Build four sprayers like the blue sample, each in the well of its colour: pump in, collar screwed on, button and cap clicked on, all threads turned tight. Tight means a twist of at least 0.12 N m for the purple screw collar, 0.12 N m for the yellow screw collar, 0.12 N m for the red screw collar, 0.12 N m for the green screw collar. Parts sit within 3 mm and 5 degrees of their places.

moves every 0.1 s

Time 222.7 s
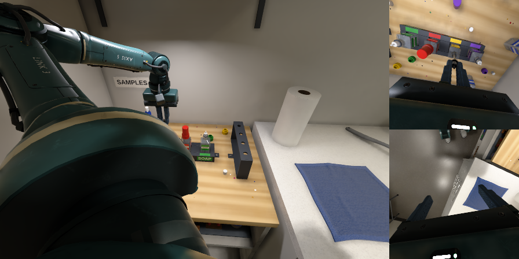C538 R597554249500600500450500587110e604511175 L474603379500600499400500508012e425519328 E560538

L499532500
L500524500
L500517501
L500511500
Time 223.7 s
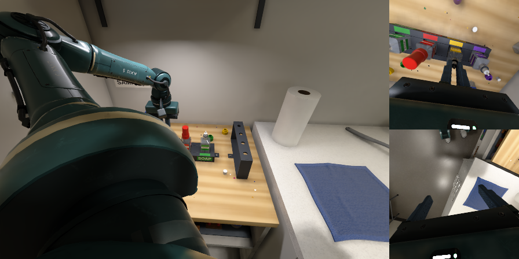C538 R597554249500600500450500587110e604511175 L474613379500600500400500507012e427523332 E560538

hold
hold
L500501499500500500512
hold
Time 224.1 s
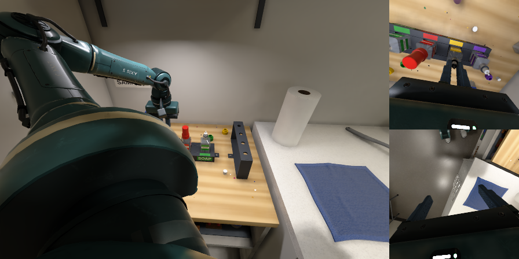C538 R597554249500600500450500587110e604511175 L474613379500600500400500507018e427523332 E560538

L500500500
hold
hold
L500493500
L500483500
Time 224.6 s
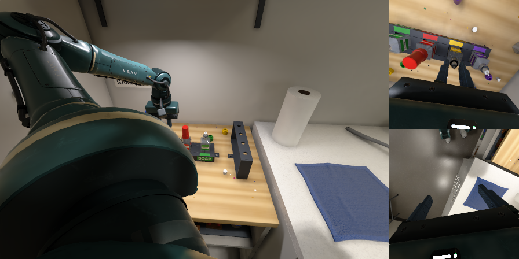C538 R597554249500600500450500587110e604511175 L474612379500600499400500507024e427522331 E560538

L504472501500495500500
L510464503500488499520
L520470509500474500500
L532483515500460500500
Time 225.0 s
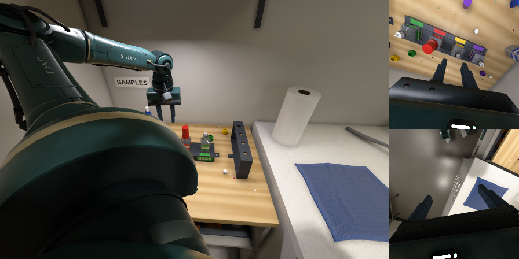C538 R597554249500600500450500587110e604511175 L478599381500600500401500488039e427520331 E560538

L540499518500451500500
L541510519500449500500
L540518519500449500500
L540523518501449500500
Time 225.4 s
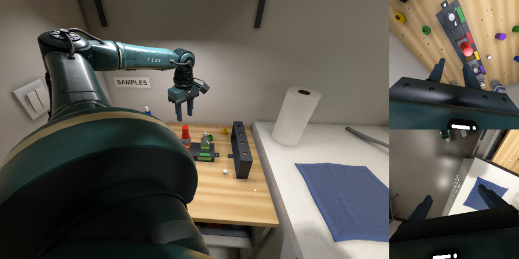C538 R597554249500600500450500587110e604511175 L495602389500600499434499425044e437533343 E560538

L539528518501450500500
L538530517501452500500e535567516
L536532516501454500500e538554510
L535533516501457500500
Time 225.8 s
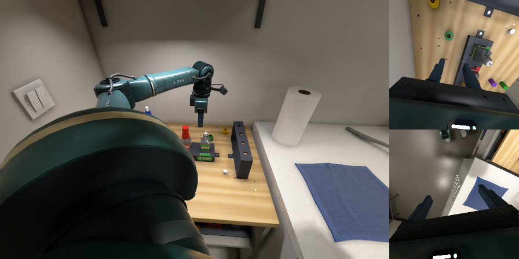C538 R597554249500600500450500587110e604511175 L509612395500600499491499400044e452560350 E560538

L529534513501464500500
L522531510501472500500
L514524507502482500500
L507517504501491500500
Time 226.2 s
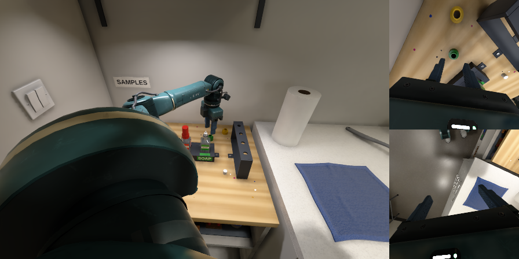C538 R597554249500600500450500587110e604511175 L521627400500600499541499409044e464571351 E560538

L502509502
hold
hold
hold
hold
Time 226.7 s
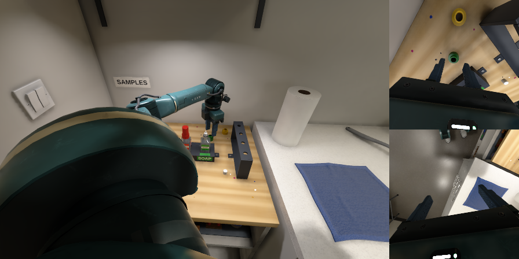C538 R597554249500600500450500587110e604511175 L521629401500600499544500410044e465572351 E560538

L500508501501500500500
L500517502
L500522501
L500520501
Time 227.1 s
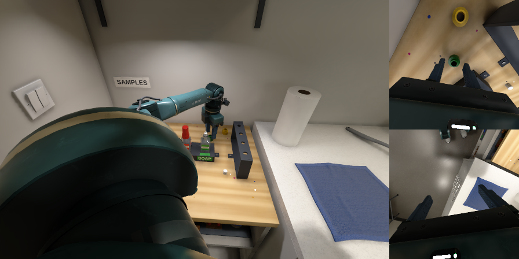C538 R597554249500600500450500587110e604511175 L521635401500600500544500410044e466574350 E560538

L500516500
L500510500
L500504500
L500501500
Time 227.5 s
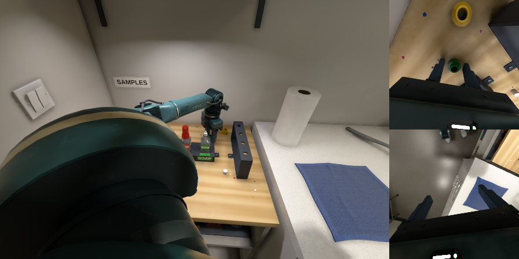C538 R597554249500600500450500587110e604511175 L521640401500600500544500410044e467576350 E560538

L500500500500500500482
hold
hold
hold
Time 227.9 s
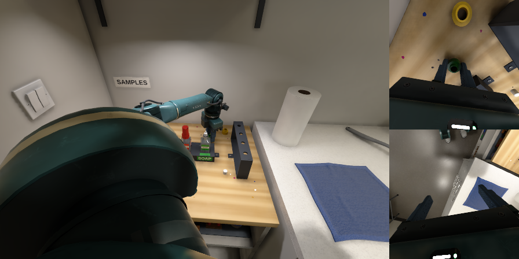C538 R597554249500600500450500587110e604511175 L521640401500600500544500410029e467576350 E560538

hold
hold
L500489500
L500476498500497500500
L498464494500484500500
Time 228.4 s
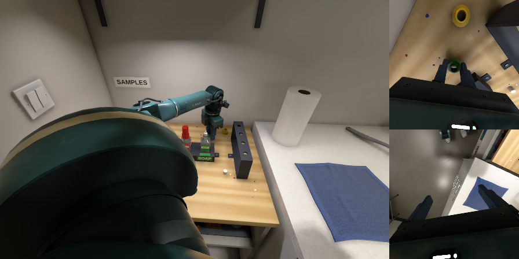C538 R597554249500600500450500587110e604511175 L521635401500600500545500411029e466574350 E560538

L496459488500471500500
L495459483500458500500
L494464480500449500500
L494469479500445500500
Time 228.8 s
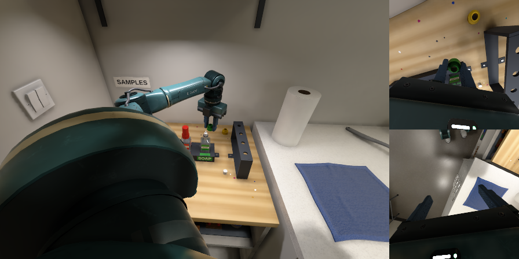C538 R597554249500600500450500587110e604511175 L519618395500600501586501449029e458567351 E560538

L494473478500445500500e483487498
L494478478499445499500e483488497
L493481479500445499500
L493484479500444500500
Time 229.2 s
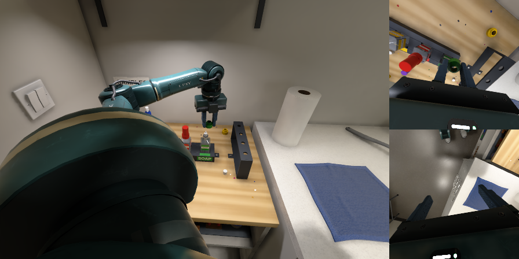C538 R597554249500600500450500587110e604511175 L516608385500600501596499527029e450561350 E560538

L494486479500445500500
L495491481500451500500
L495496485500459500500
L497503490499472499500
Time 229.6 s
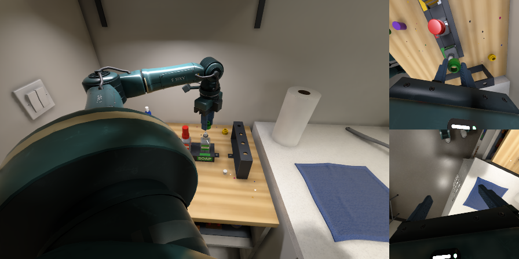C538 R597554249500600500450500587110e604511175 L514604377500600501555499584029e444552348 E560538

L498506494499484499500
L499505497500493500500
L500502499
hold
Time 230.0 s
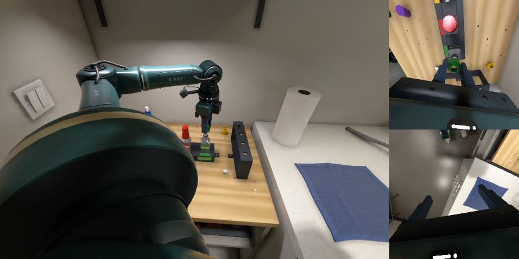C538 R597554249500600500450500587110e604511175 L513606375500600500542500591029e443549348 E560538

hold
hold
L500505501
L499511502
L499515502
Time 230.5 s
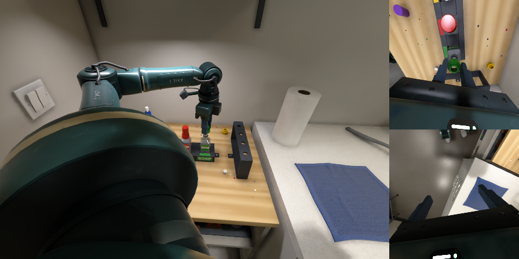C538 R597554249500600500450500587110e604511175 L513608376500600500542500591029e443549348 E560538

L500515501
L500513500
L500510500
L500507500
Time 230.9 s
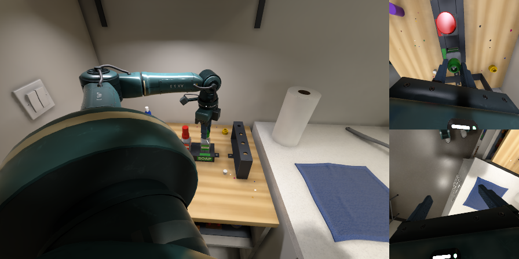C538 R597554249500600500450500587110e604511175 L513614376500600500542500591029e444551348 E560538

L500504500
L500503500
hold
hold
L500503500500514500500
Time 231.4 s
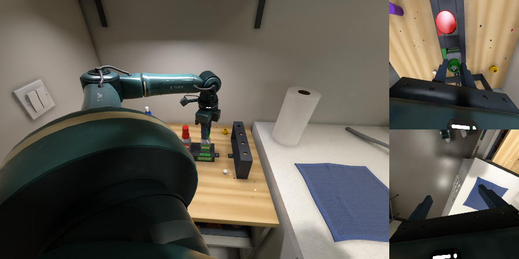C538 R597554249500600500450500587110e604511175 L513614376500600500542500591029e444551348 E560538

L500503500500529500500
L500503500500543501500
L500503500499553501500
L500503500499557501500
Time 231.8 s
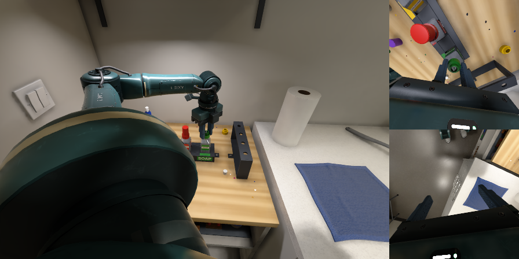C538 R597554249500600500450500587110e604511175 L513614376500600500585500553029e444552348 E560538

L499503500499558500500
L499503500500558500500
L499503500500558501500
L500503500500558501500
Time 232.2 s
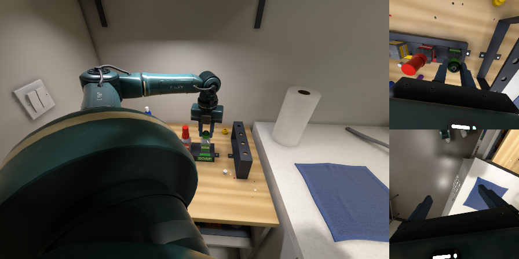C538 R597554249500600500450500587110e604511175 L513614376500600501596500473029e444551348 E560538

L500503500499558501500
L499503500499559501500
L499503500499559501500
L499503500500558501500
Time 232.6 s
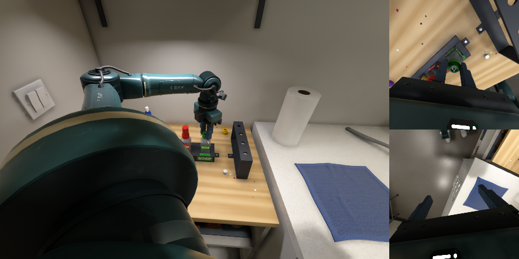C538 R597554249500600500450500587110e604511175 L513614376500600500543500410029e444552348 E560538

L499503500500558500500
L499503500499558501500
L500503500500558501500
L500503500500558501500
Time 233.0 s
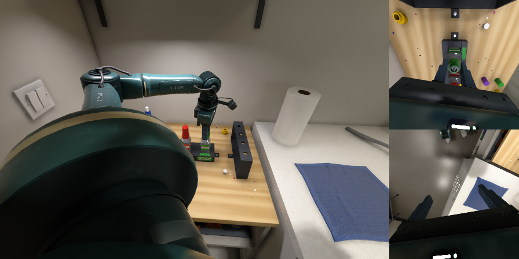C538 R597554249500600500450500587110e604511175 L513615376500600500461500408029e444551348 E560538

L500503500499558500500
L500503500499558501500
L499503500499558501500
L499503500499559501500
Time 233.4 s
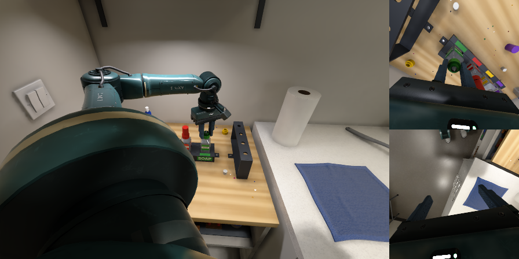C538 R597554249500600500450500587110e604511175 L513615376500600500405500468029e444552348 E560538

L499503500499559501500
L499503500500558501500
L499503500500557501500
L499503500499551501500
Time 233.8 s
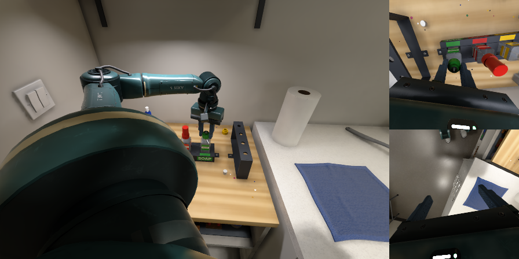C538 R597554249500600500450500587110e604511175 L513615376500600500413500550029e444551348 E560538

L499503500499543501500
L499503500500531501500
L499503500500520500510
L499503500500510500509
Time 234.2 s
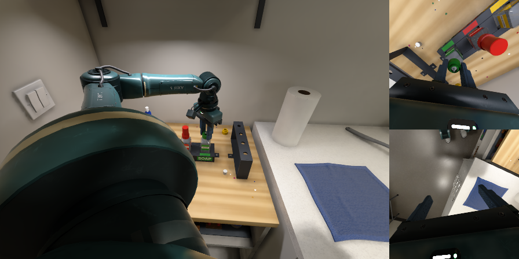C538 R597554249500600500450500587110e604511175 L513615376500600500446500584032e444551348 E560538

hold
hold
L500499500500497501500
L500499500500481500500
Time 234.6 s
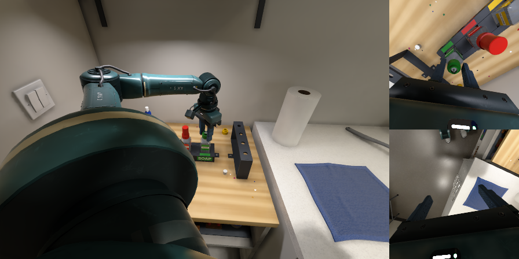C538 R597554249500600500450500587110e604511175 L513616376500600500448500585038e444551348 E560538

L500500501500462500500
L500500500500451500500
L501500500501446500500
L500500500501444500500
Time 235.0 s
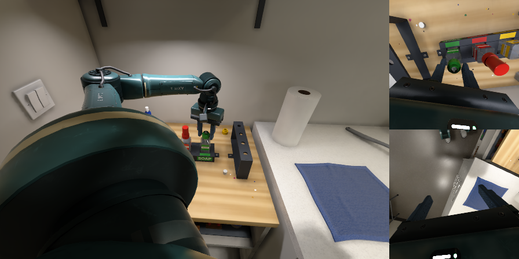C538 R597554249500600500450500587110e604511175 L513615376500600500406500534038e444552348 E560538

L500500500500444499500
L500500500500444499500
L500500500500444500500
L500500500500444500500
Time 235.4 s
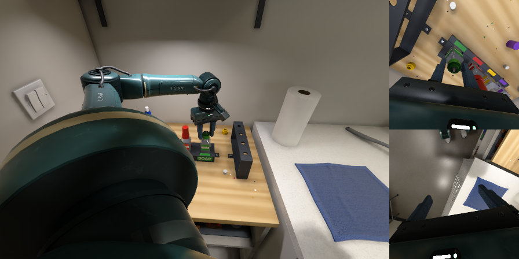C538 R597554249500600500450500587110e604511175 L513615376500600500411500454038e444552348 E560538

L500500500501444500500
L500500500501444500500
L500500500501444500500
L500500500500444500500
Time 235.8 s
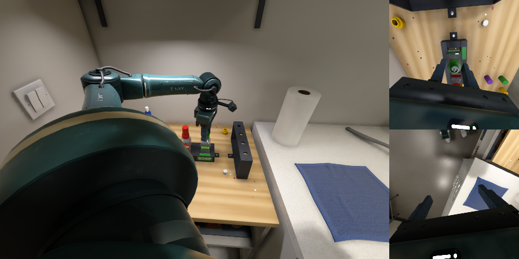C538 R597554249500600500450500587110e604511175 L513615376500600500473500404038e444552348 E560538

L500500500500444499500
L500500500501444499500
L500500500501444500500
L500500500500444500500
